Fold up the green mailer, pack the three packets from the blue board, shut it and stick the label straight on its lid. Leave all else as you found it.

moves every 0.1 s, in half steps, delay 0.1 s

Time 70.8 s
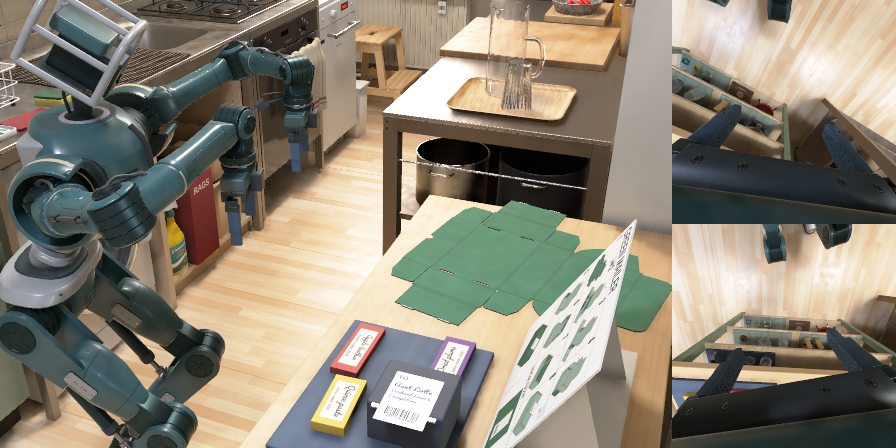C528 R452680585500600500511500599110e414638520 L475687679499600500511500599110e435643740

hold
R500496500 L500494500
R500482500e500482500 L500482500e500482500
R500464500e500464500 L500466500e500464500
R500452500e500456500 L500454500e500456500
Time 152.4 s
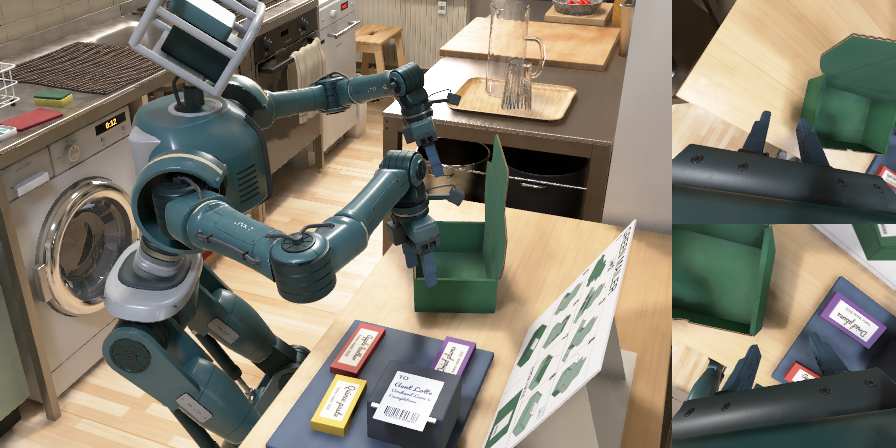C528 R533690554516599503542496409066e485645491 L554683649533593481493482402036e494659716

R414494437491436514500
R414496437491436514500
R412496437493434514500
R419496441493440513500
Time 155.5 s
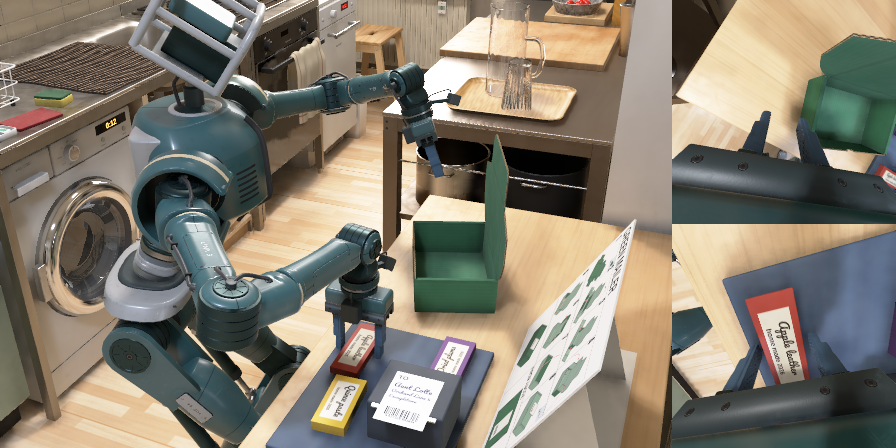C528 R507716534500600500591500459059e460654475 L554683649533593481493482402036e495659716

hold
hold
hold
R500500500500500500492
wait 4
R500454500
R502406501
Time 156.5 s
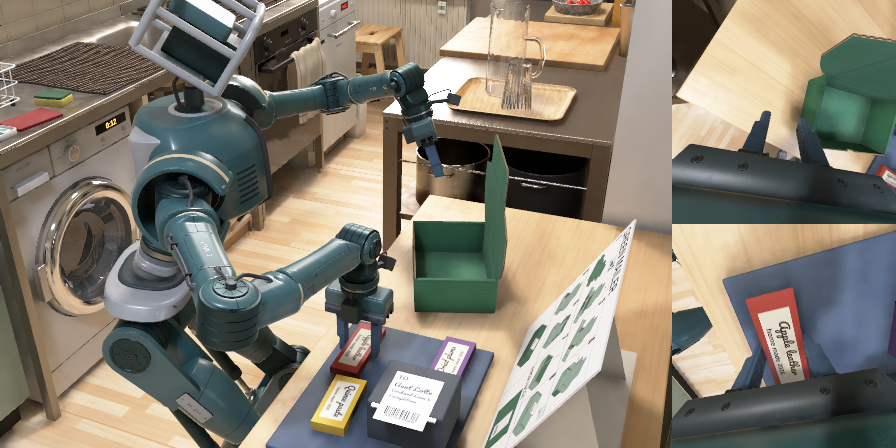C528 R507716534500600500591500459049e460654475 L554683649533593481493482402036e495659716

R504388501
R512398508499498502500
R538422531499494502500
R565450555499490502500
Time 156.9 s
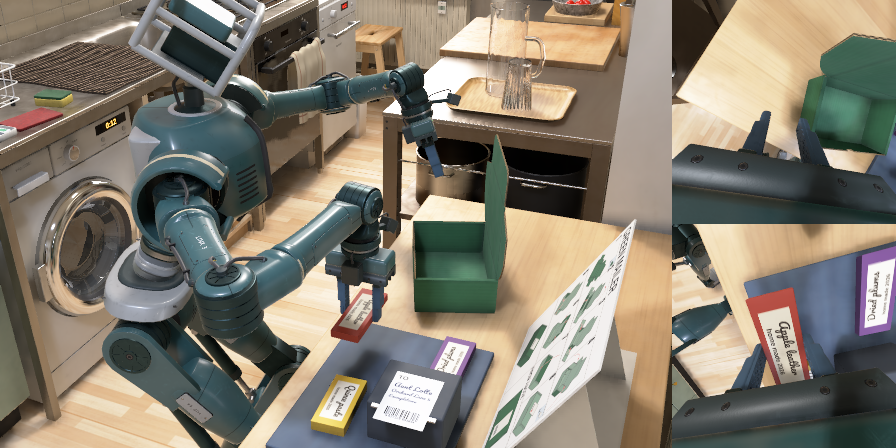C528 R508694535500600500591500459049e461648476 L554683649533593481493482402036e495659716

R581478569500486500500e596484558
R586496573501484498500e591484566
R589502577501484498500e586492573
R586504580501486498500
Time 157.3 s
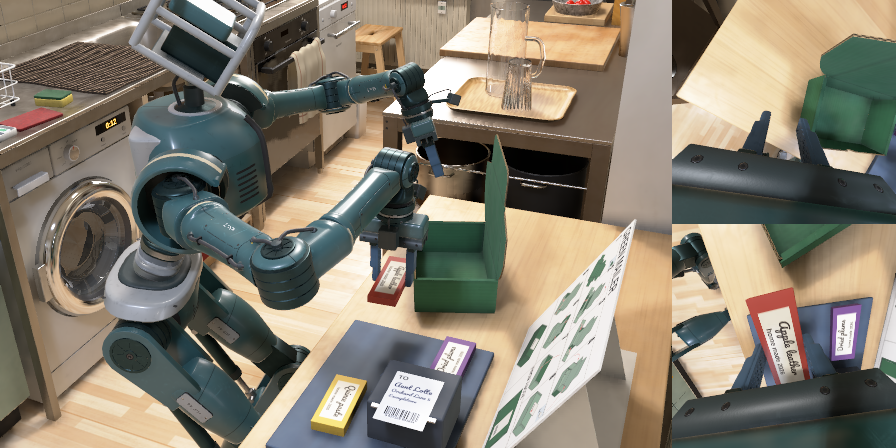C528 R524687549499600500595501469049e482644488 L554683649533593481493482402036e495659716

R578504590501486498500
R568504594501484498500
R559504602501484498500
R551508607501484498500
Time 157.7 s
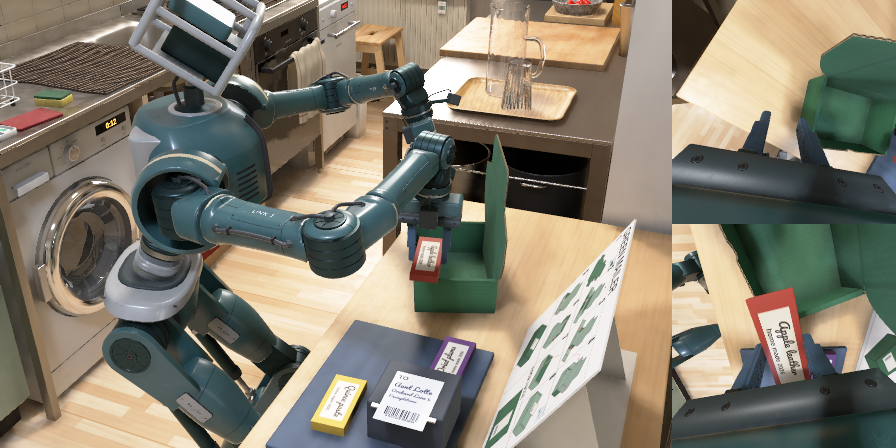C528 R541688568499600500598501480049e498643507 L554683649533593481493482402036e494659716

R544512609501484498500
R538524603501486498500
R528554571501492498500
R516582538501496498500
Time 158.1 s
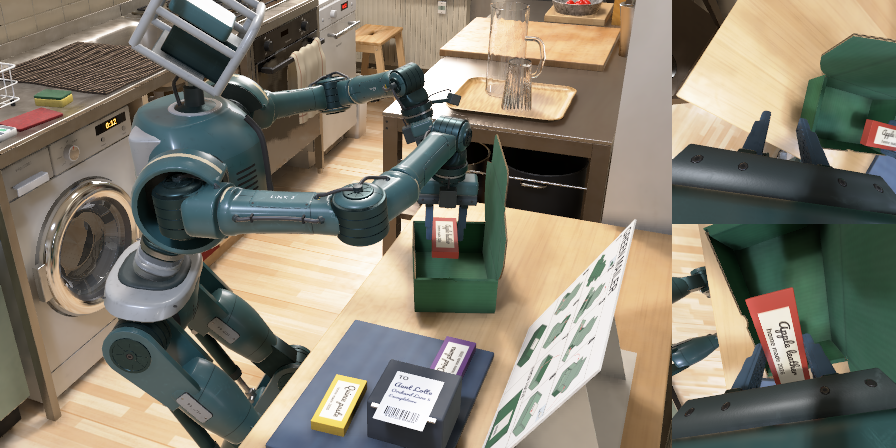C528 R550690592499600500600501491049e508644530 L554683649533593481493482402036e495659716

R506596513
R501598503501498498500
R500582500
R500560500
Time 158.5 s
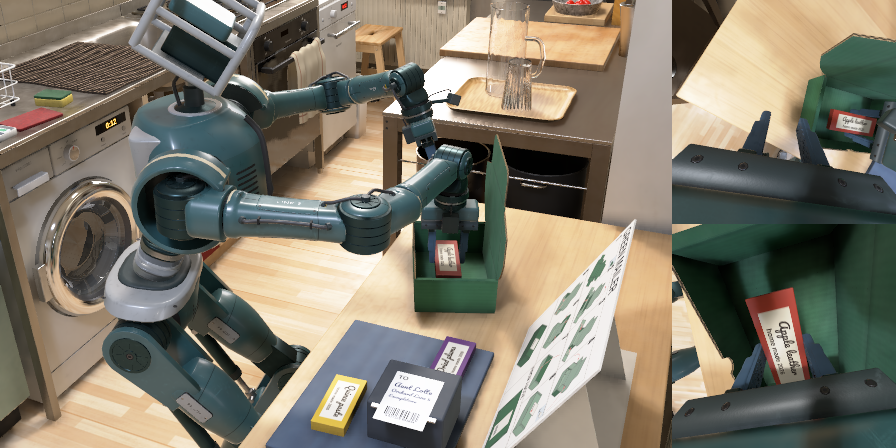C528 R552707597499600500600501493049e509653535 L554683649533593481493482402036e494659716

R500530500
R500510500
hold
hold
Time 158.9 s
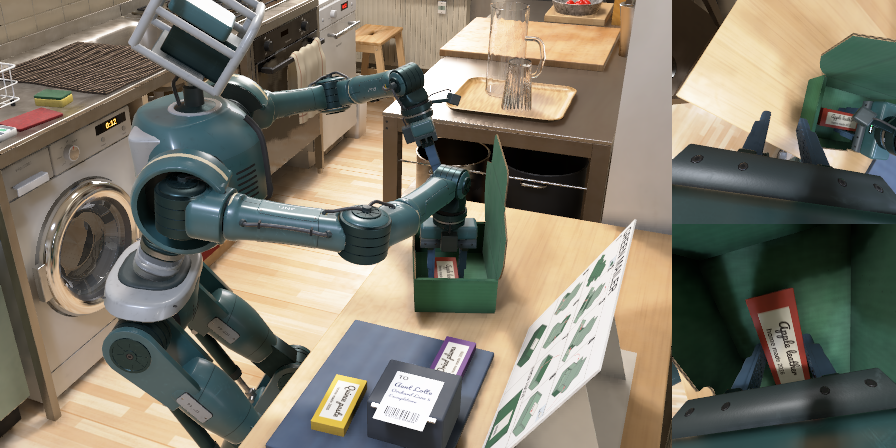C528 R552718597500600500600500493049e508657536 L554683649533593481493482402036e494659716

R499502497500500500522
hold
hold
hold
hold
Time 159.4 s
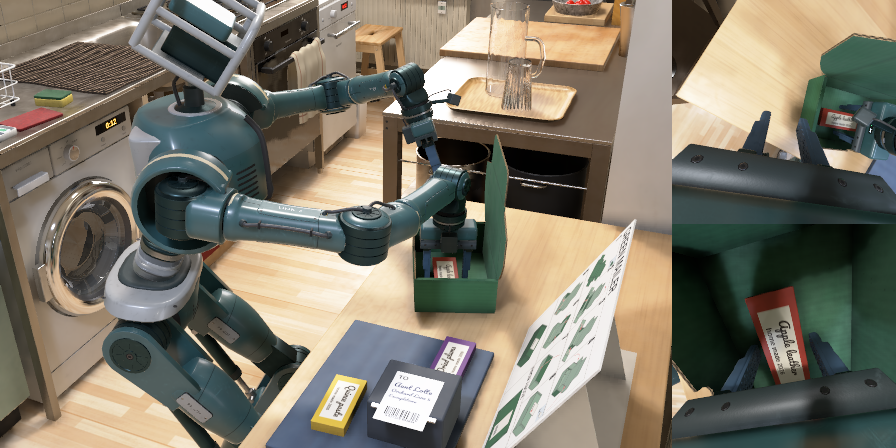C528 R552718597500600500600500493071e508658535 L554683649533593481493482402036e494659716

hold
R502476501
R502434501
R500404500
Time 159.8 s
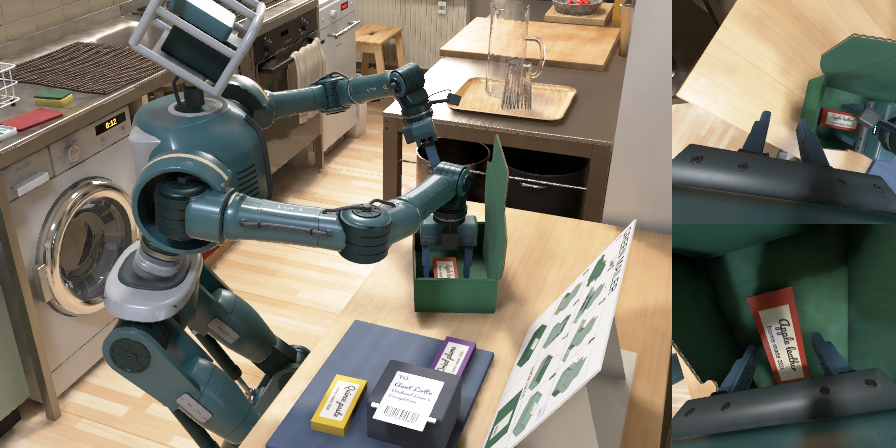C528 R552714597500600500600500493071e508657535 L554683649533593481493482402036e494659716

R498398499
R494406481500504500500
R482428449500508500500
R470454417499512502500
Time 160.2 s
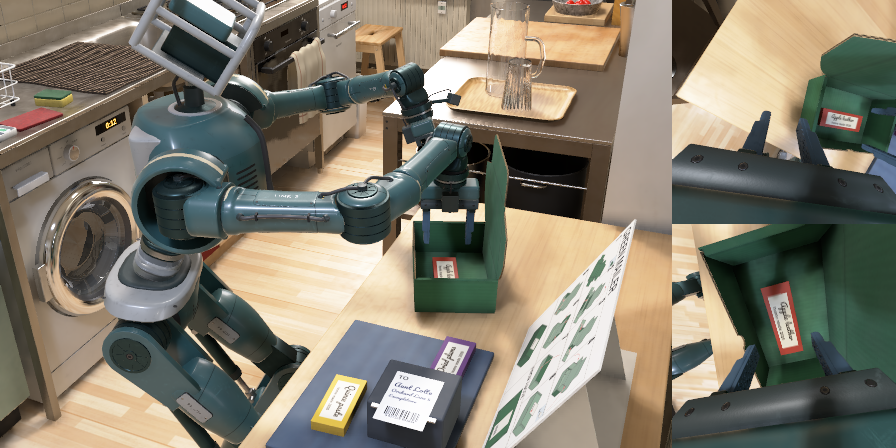C528 R551693594500600500600500492071e508646533 L554683649533593481493482402036e494659716

R462478397499514502500
R462494387499516502500
R467500384499516502500
R478502382500516500500
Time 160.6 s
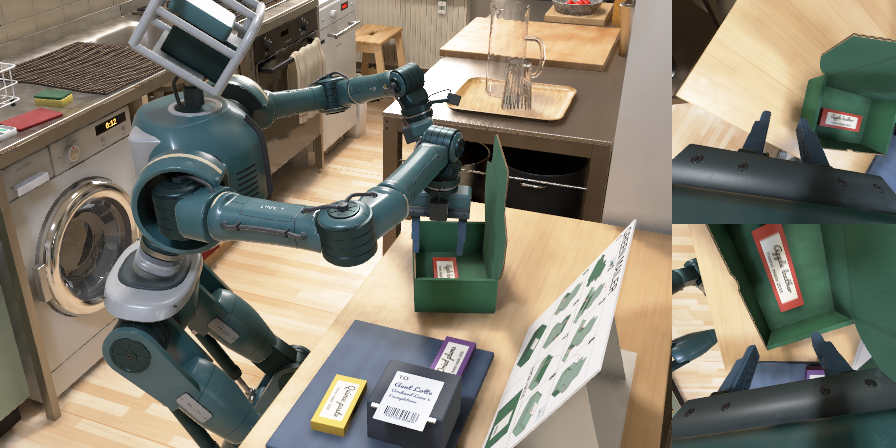C528 R544688571500600500598500481071e501644513 L554683649533593481493482402036e494659716

R491502382500516500500
R503500380499516502500
R511500379499516502500
R515500380499516502500e456498457
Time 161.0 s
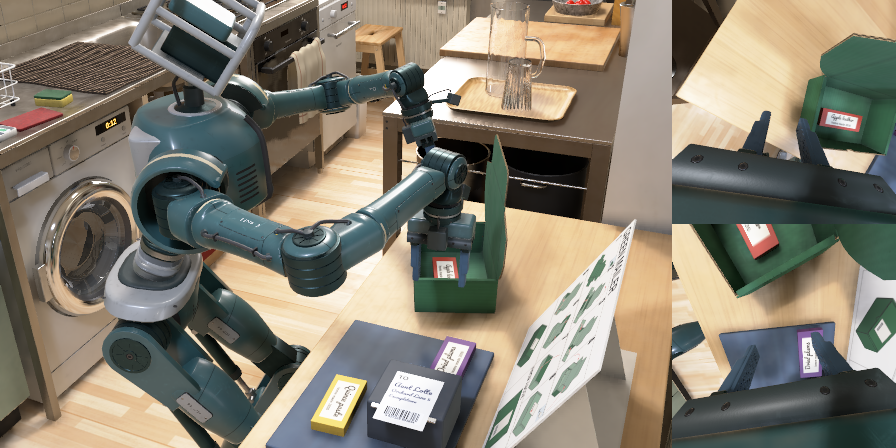C528 R543688545500600500595500469071e489645495 L554683649533593481493482402036e494659716

R515500380500514500500e457494461
R512500407498512499500
R506500460
hold
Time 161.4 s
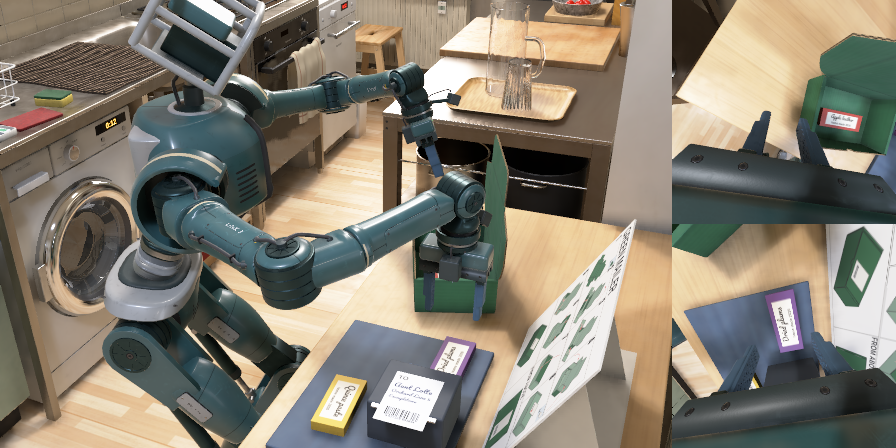C528 R546688523500600500592500460071e480645487 L554683649533593481493482402036e494659716

hold
hold
R500542500
R501584503
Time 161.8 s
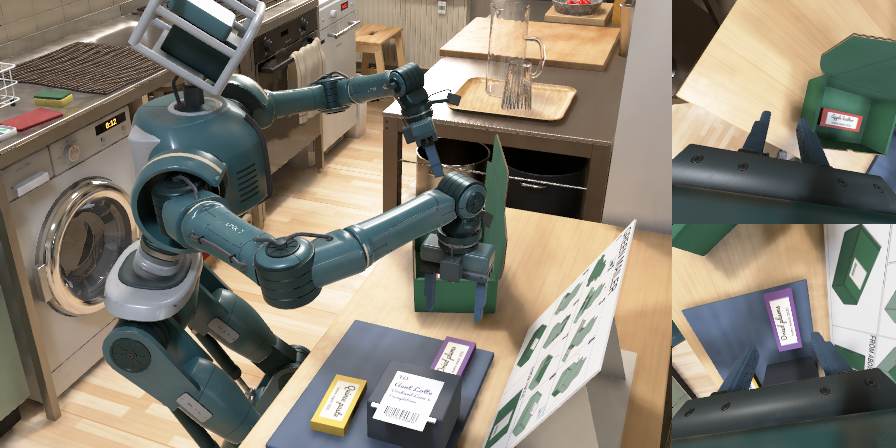C528 R546689523500600500592500460071e480645487 L554683649533593481493482402036e494659716

R502598501
R501590503
R499576502
R500560500
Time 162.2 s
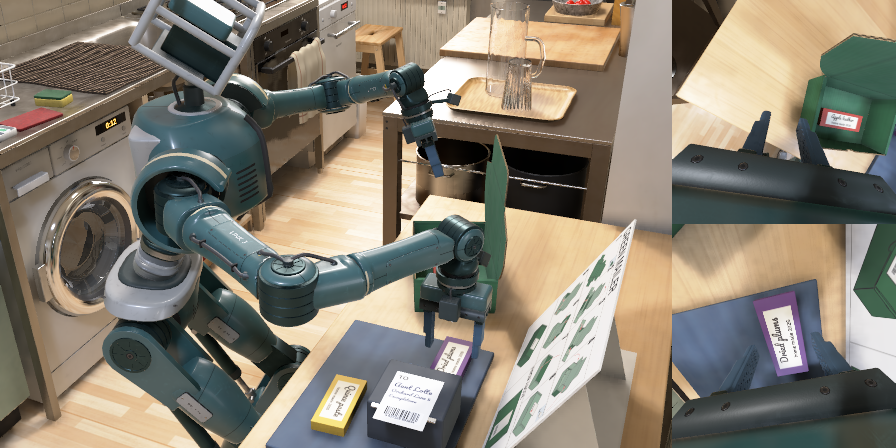C528 R546707523500600500592500460071e480652487 L554683649533593481493482402036e494659716

R500532500
R500510500
hold
hold
R500500500500502500477
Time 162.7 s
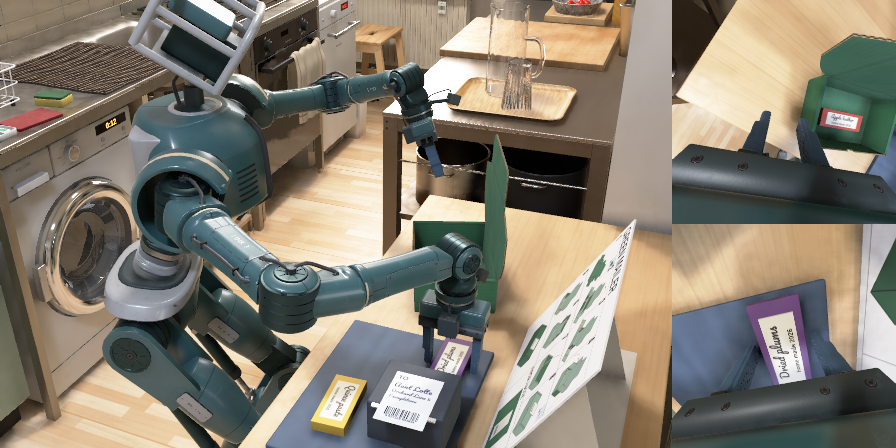C528 R546716523500600500592500460071e480655487 L554683649533593481493482402036e494659716

hold
hold
hold
hold
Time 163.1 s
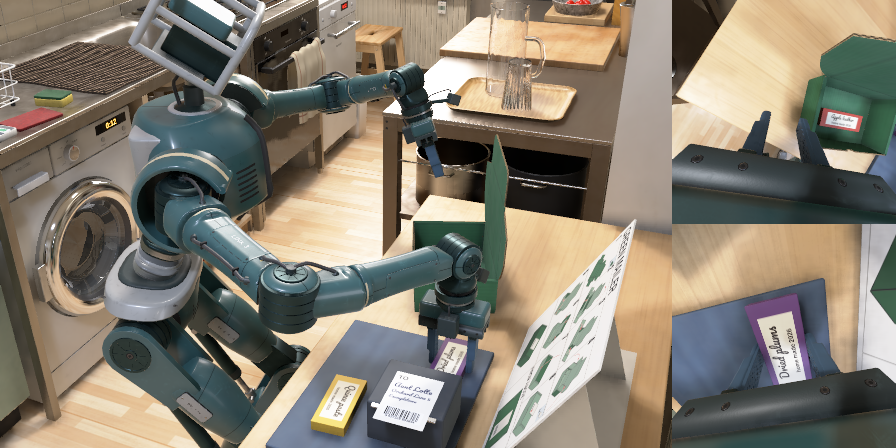C528 R546716523500600500591500459055e480655487 L554683649533593481493482402036e494659716

hold
R500498500500500500492
hold
hold
R500500500
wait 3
R500450500
R502402501
R500384506500498500500
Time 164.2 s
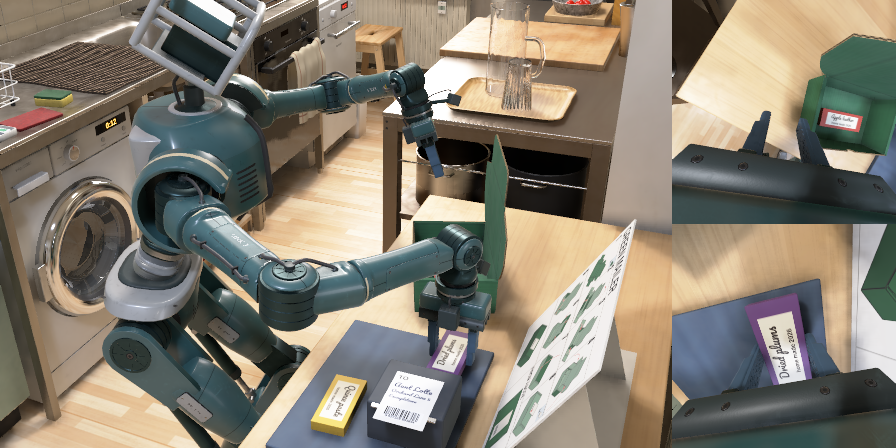C528 R546708523500600500591500459055e480654487 L554683649533593481493482402036e494659716

R498394518500496500500
R491422554500492500500e521466518
R486454593500488500500e530474528
R484482611500486500500
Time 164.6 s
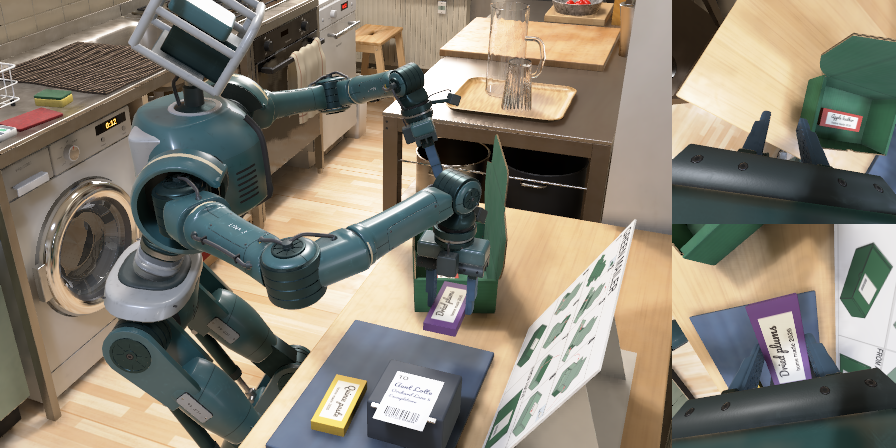C528 R545689531500600500593500463055e482646488 L554683649533593481493482402036e494659716

R485496620502484501500
R491502620502484501500
R499504623500484500500
R510504620500484500500
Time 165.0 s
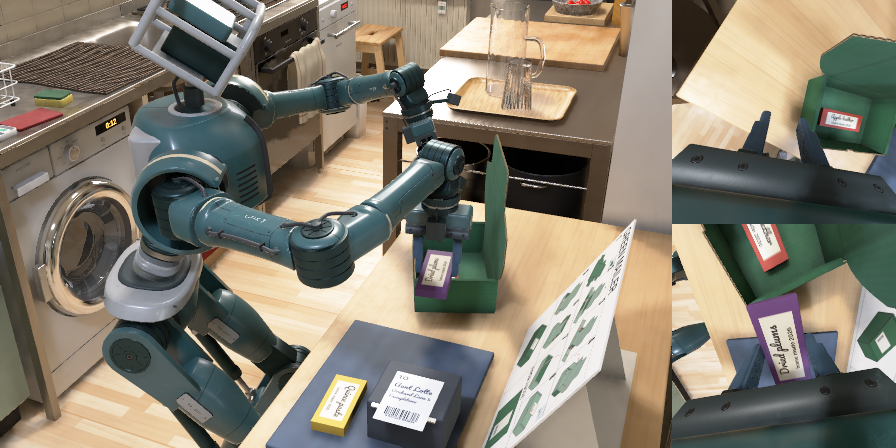C528 R542687558500600500597500475055e492644499 L554683649533593481493482402036e495659716

R523504619500482500500
R534504618502484501500
R539508612503484499500
R535532593501486498500
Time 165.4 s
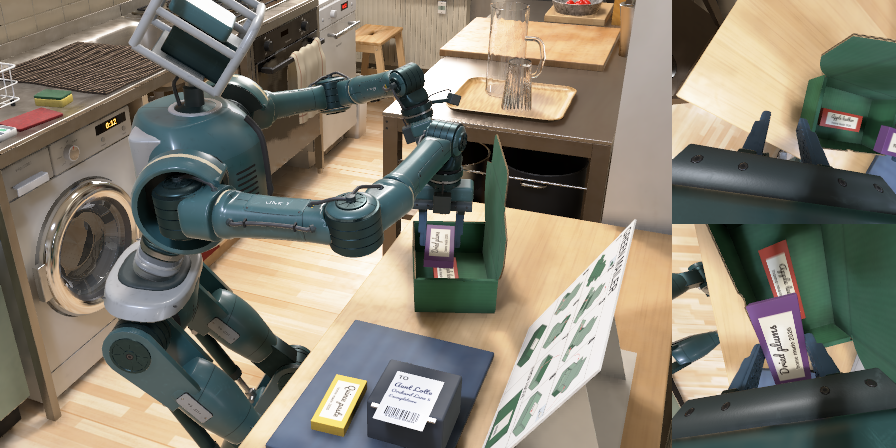C528 R547688584499600500599501487055e504644519 L554683649533593481493482402036e495659716

R528560571501490498500
R516584538501494498500
R507596511
R503588499
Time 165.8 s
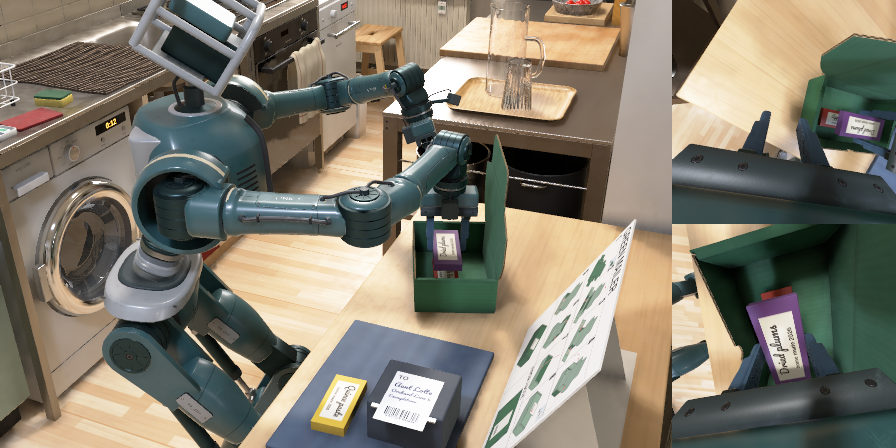C528 R552703597500600500600500494055e509649535 L554683649533593481493482402036e495659716

R501564498
R501532498
hold
R501512498
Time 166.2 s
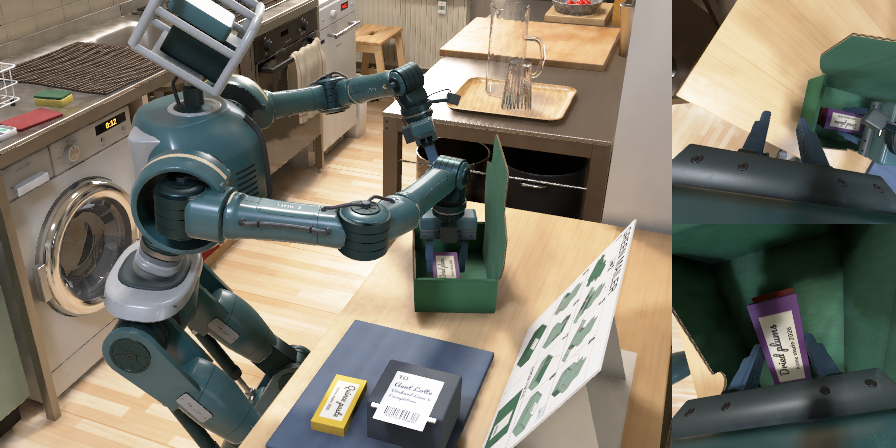C528 R552713597500600500600500494055e508655535 L554683649533593481493482402036e494659716

hold
R499512497500500500511
hold
hold
R500498500
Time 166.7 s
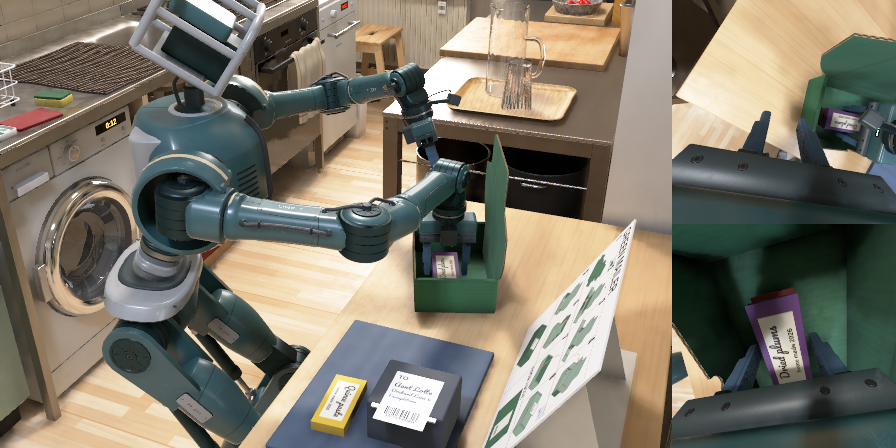C528 R552715597500600500600500494066e508656535 L554683649533593481493482402036e494659716

R500490500
R502454501
R501416498
R498398495500502500500
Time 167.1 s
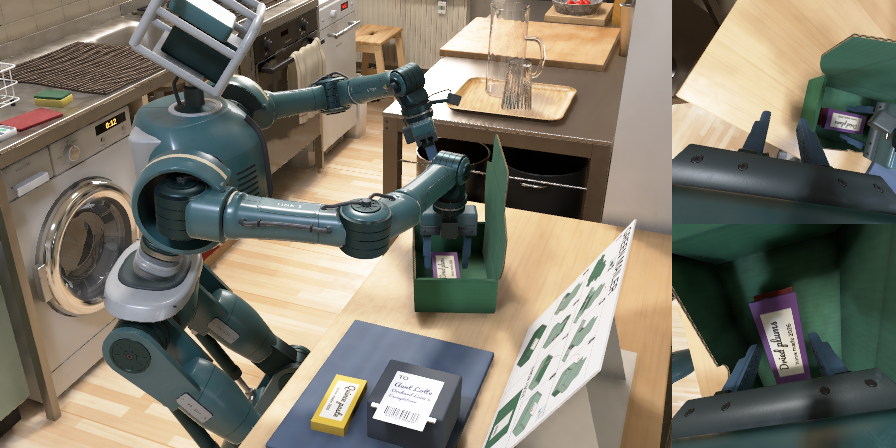C528 R552708597500600500600500494066e509654535 L554683649533593481493482402036e495659716

R493402483
R481430446500504500500
R468462410500506500500
R461484390499508502500
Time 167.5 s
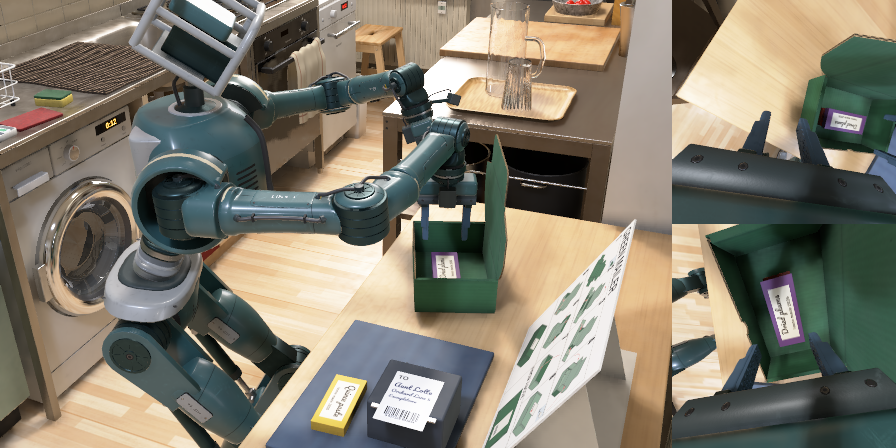C528 R549690589501600500600499491066e507644529 L554683649533593481493482402036e494659716

R456494386499510502500
R450500389499510502500e445500398
R448502390499508502500e437500403
R441502392499508502500e427504406
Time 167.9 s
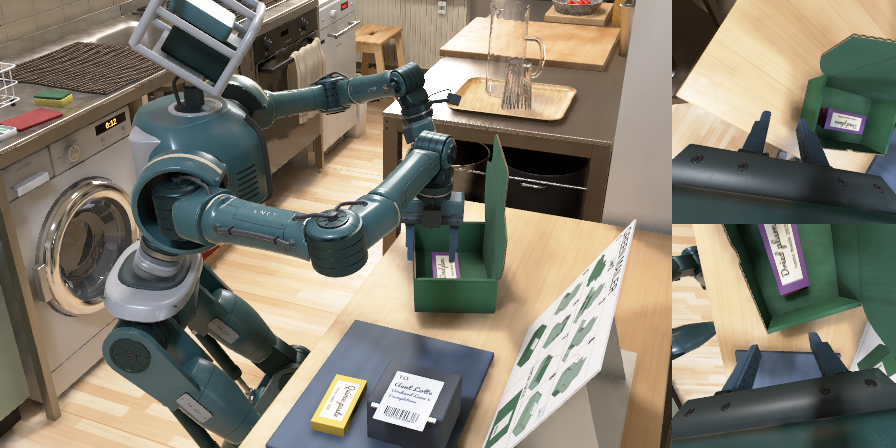C528 R539688564501600500599499484066e497644506 L554683649533593481493482402036e494659716

R436502394501508503500e417504411
R433502397501508503500 Le499496502
R432502399499510502500
R433500402500510500500
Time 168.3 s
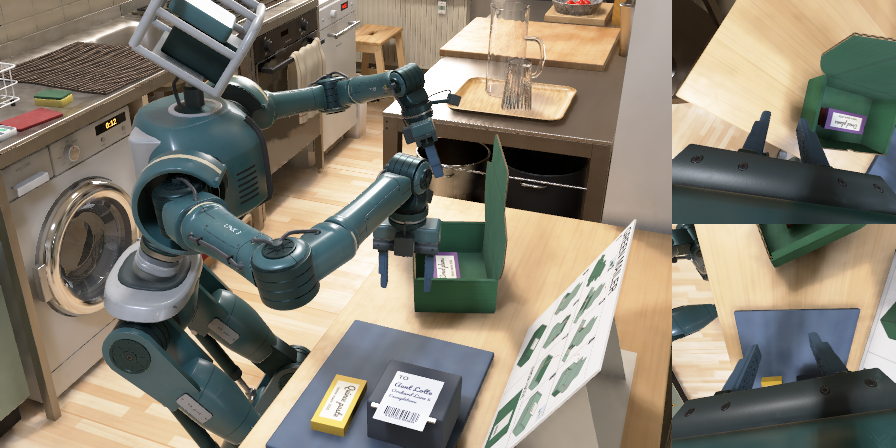C528 R526688541500600501598500478066e479645486 L554683649533593481493482402036e494659716

R432500399500508500500
R430500399499508502500
R430500399499508502500
R432500399499508502500
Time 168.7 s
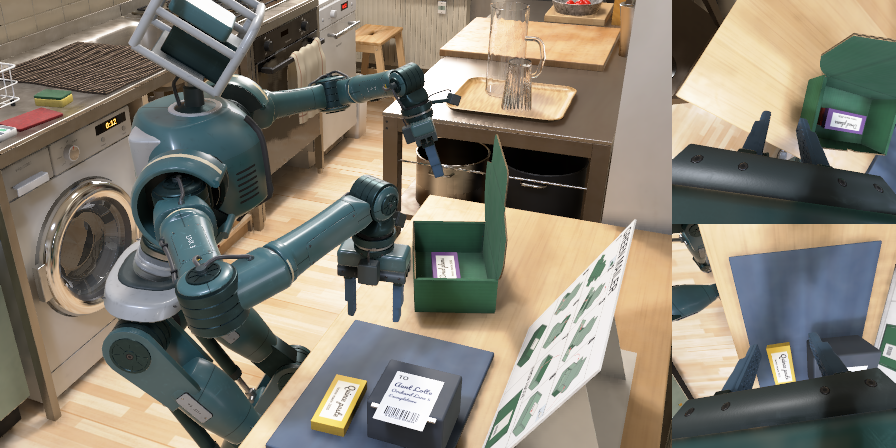C528 R511688519501600501596500472066e455646473 L554683649533593481493482402036e494658716

R437502408499508502500
R461500444499506502500
hold
R500500500
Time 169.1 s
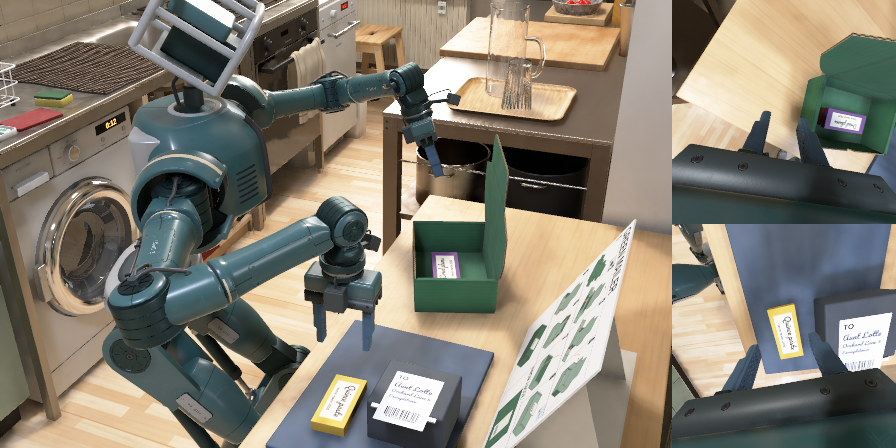C528 R500688503500600501594500467066e434648470 L554683649533593481493482402036e494658716

hold
R499508497
R496542486
R492578474498502499500
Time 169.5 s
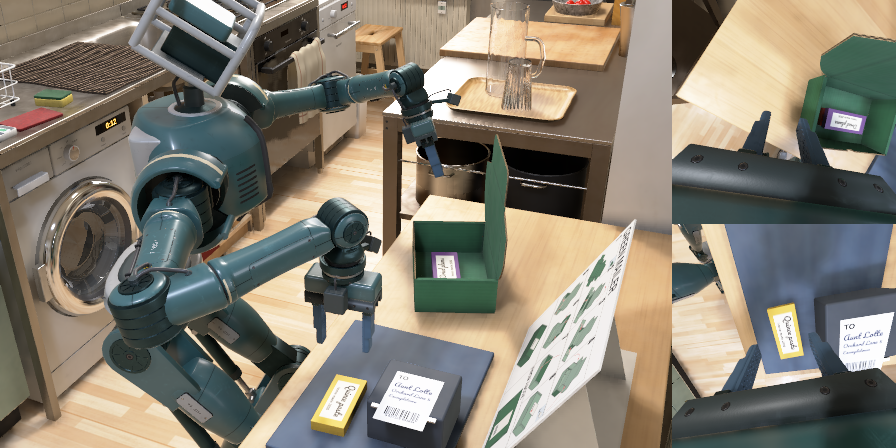C528 R500690502500600500594500467066e433648470 L554683649533593481493482402036e494658716

R492592476
R493590483
R497576490
R499560496
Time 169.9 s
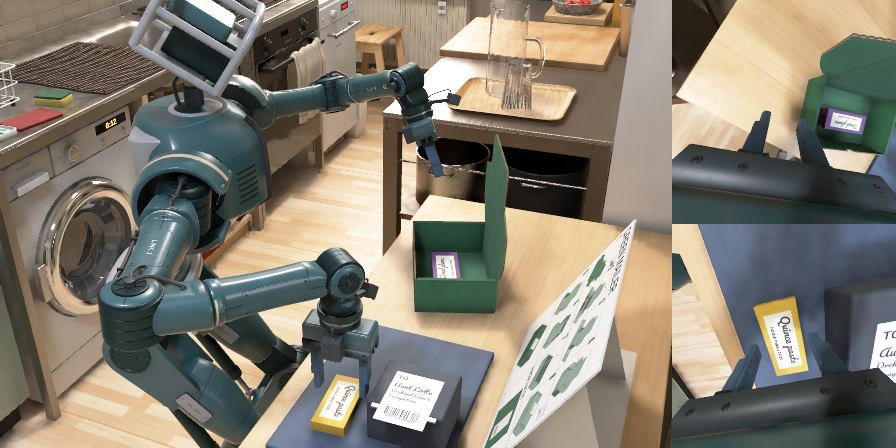C528 R498709498500600500594500466066e429649470 L554683649533593481493482402036e494658716

R500534500
hold
hold
hold
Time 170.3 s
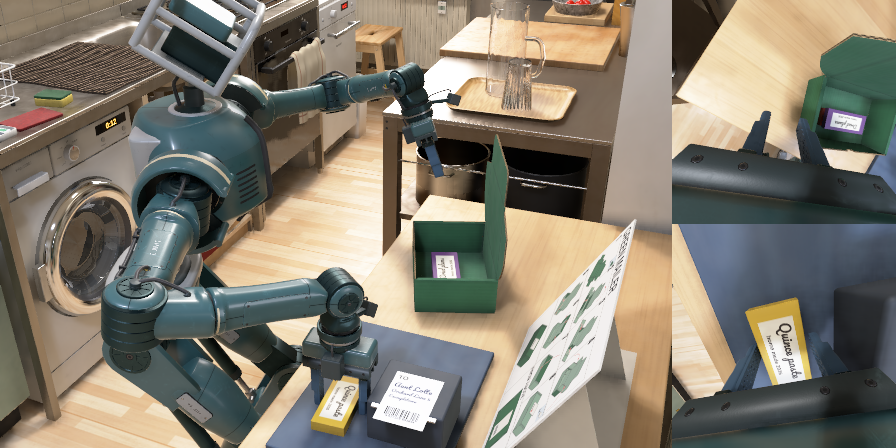C528 R498716498500600499594500466066e429649470 L554683649533593481493482402036e494658716

R500500500500500500483
hold
hold
hold
hold
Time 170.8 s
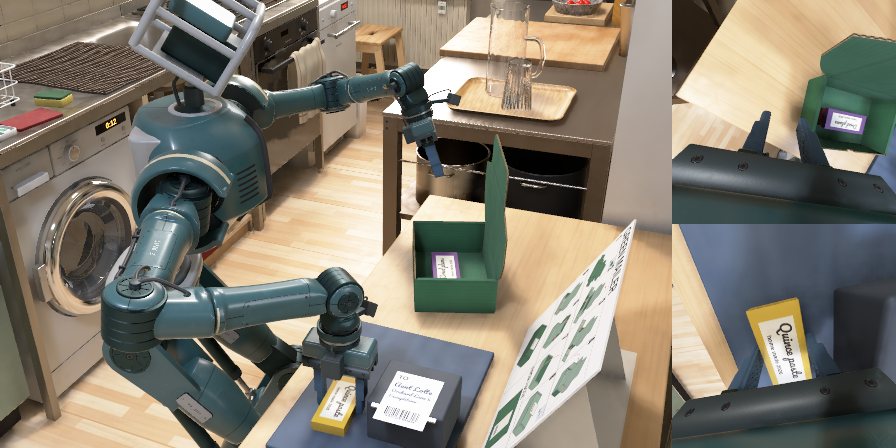C528 R498716498500600499594500466055e429649470 L554683649533593481493482402036e494658716

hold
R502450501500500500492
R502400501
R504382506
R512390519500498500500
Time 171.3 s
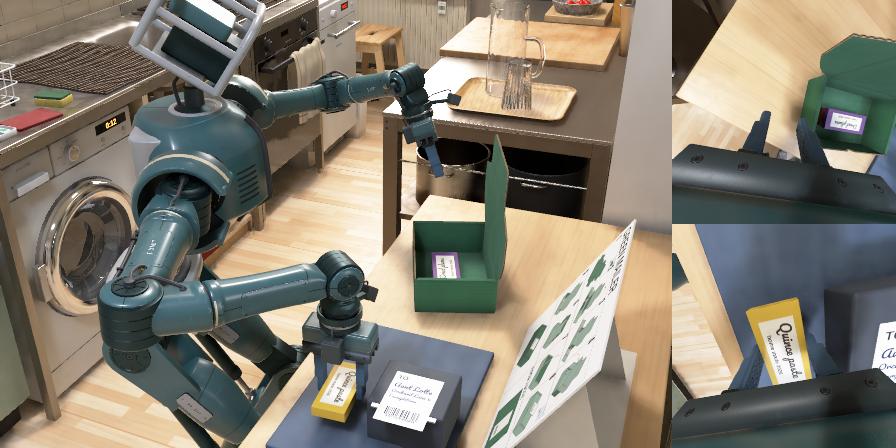C528 R499705498500600500594500466055e428649470 L554683649533593481493482402036e494658716

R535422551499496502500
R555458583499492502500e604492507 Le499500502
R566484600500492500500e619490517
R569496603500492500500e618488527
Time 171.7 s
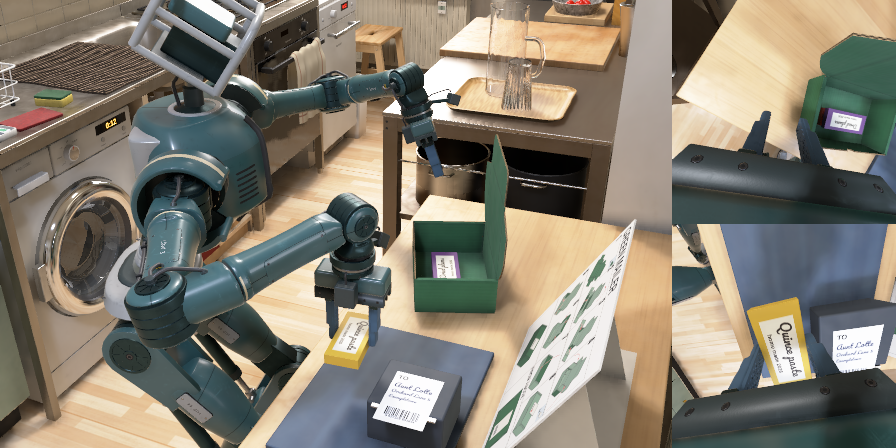C528 R505688509500600499595500469052e442648470 L554683649533593481493482402036e494658716

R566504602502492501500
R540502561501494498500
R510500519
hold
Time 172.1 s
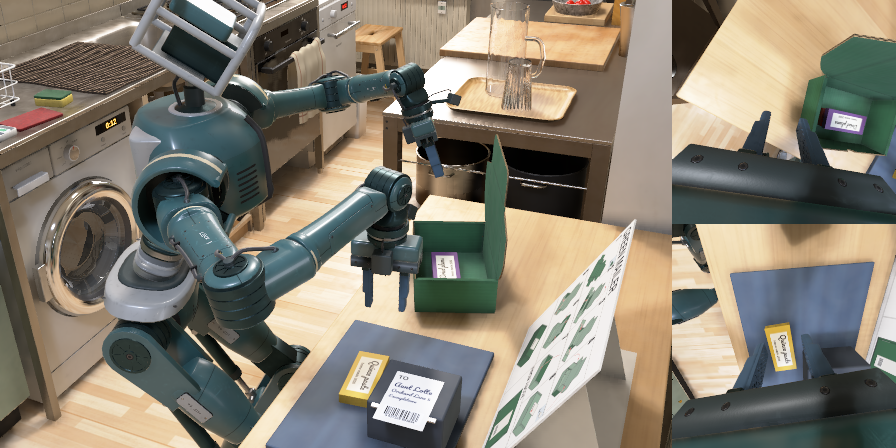C528 R518687528499600499597500475047e464646477 L554683649533593481493482402036e494658716

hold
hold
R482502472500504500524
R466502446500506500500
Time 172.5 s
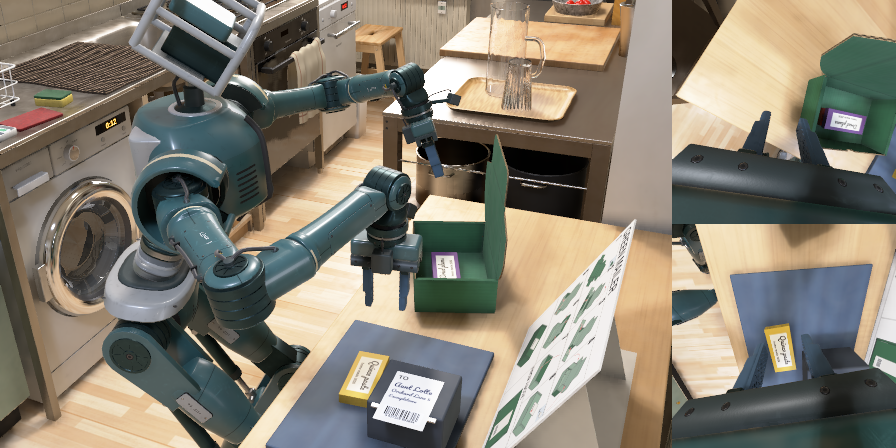C528 R518687528500600499597500475047e464646477 L554683649533593481493482402036e494658716

R459504437500508500500
R461504442502508501500
R477502464
hold
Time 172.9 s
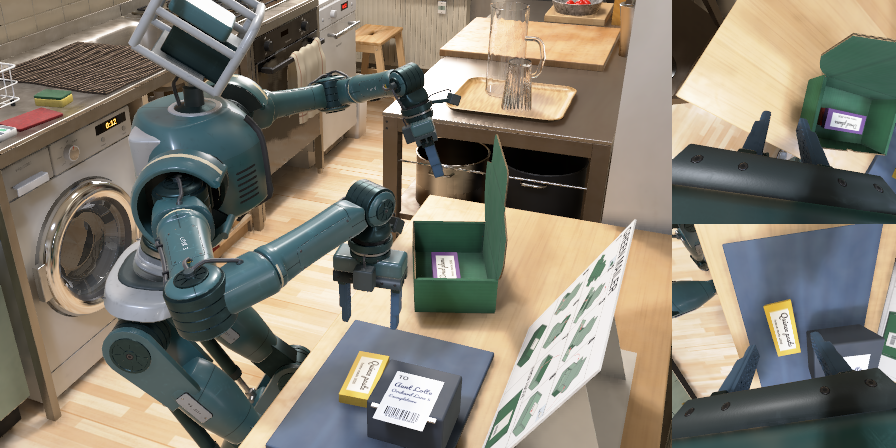C528 R510688515500600500595500469071e449647472 L554683649533593481493482402036e494658716

hold
hold
R501542503
R501584504
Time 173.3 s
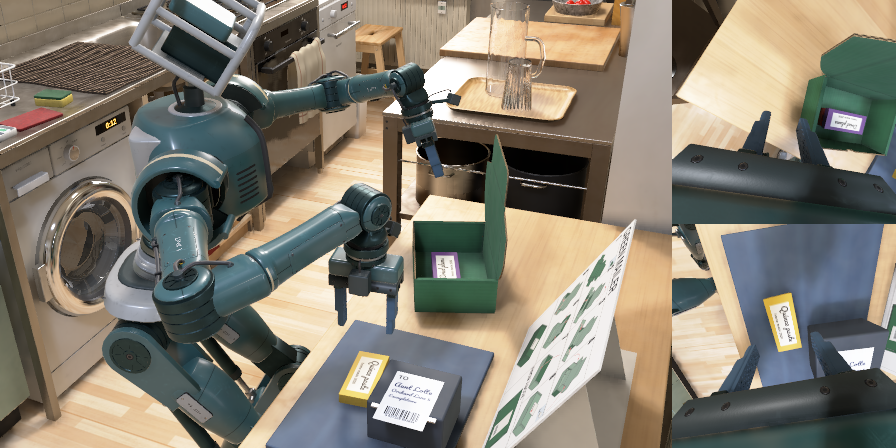C528 R509688514500600500595500469071e448647471 L554683649533593481493482402036e494658716

R499598504
R499590504498500499500
R499576502
R500558500
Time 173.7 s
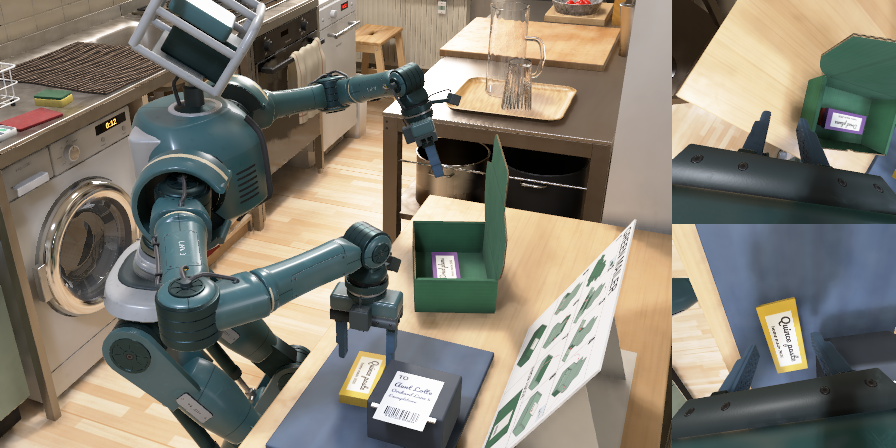C528 R509707515500600499595500469071e448651471 L554683649533593481493482402036e494658716

R500532500
hold
R500500500
R500500500
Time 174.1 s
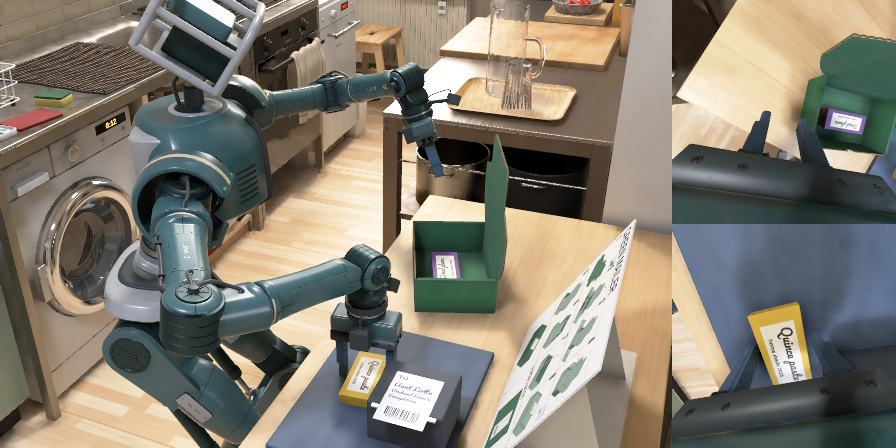C528 R509716515500600499595500469071e448653471 L554683649533593481493482402036e494658716

R500500500500500500473
hold
hold
hold
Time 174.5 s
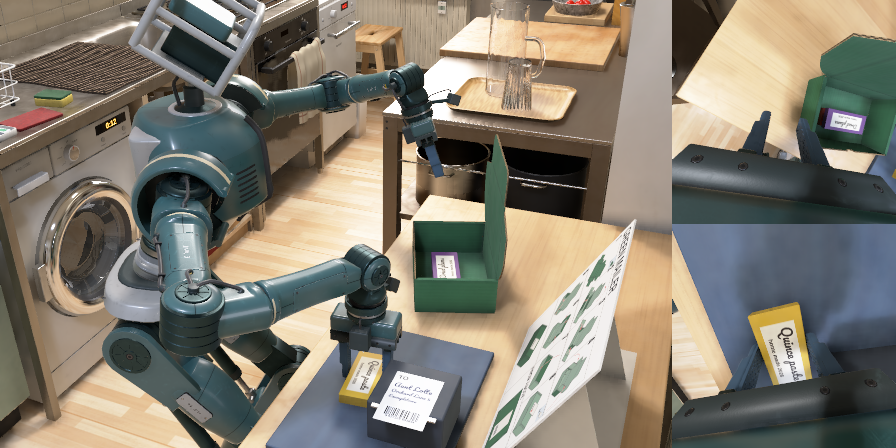C528 R509716515500600499595500469055e448653471 L554683649533593481493482402036e494658716

hold
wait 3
R502452501
R502404501
R502384505e506472500 Le500502500
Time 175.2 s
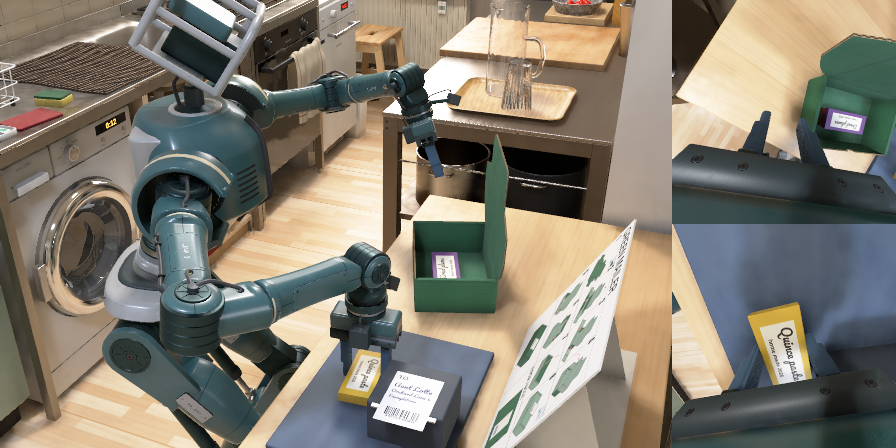C528 R509712515500600499595500469055e448652471 L554683649533593481493482402036e494658716

R510394514500498500500
R531422545499496502500
R553454578499492502500
R564482595500490500500
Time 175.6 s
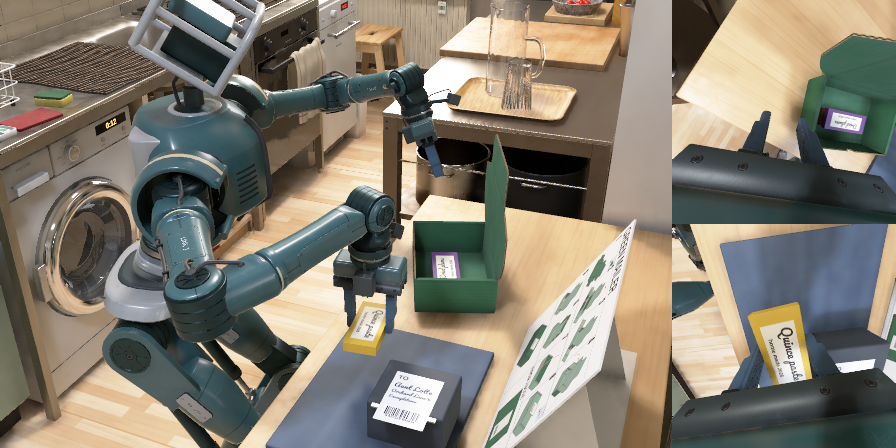C528 R512690520500600500596500470055e454647473 L554683649533593481493482402036e494658716

R568496601501492498500
R567502603501492498500e602492564
R566502602500490500500e596488575
R565502604501490498500e588492580
